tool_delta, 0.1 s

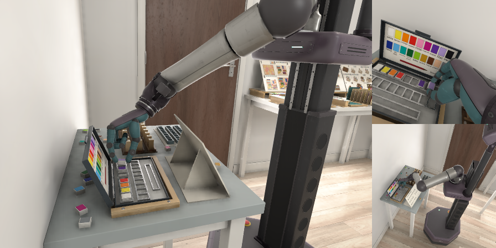R -152 262 561, 3 93 -37, -95 -8 -29, 7, tips 15 31 125, 15 63 125, 6 43 72, -10 40 64, -21 39 58. Base. Camera 300, 2 28 96, 100 -5 0

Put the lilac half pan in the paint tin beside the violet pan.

R506501505501501498498t500501499i500498499m500500500r500500500l500500500 B500500500
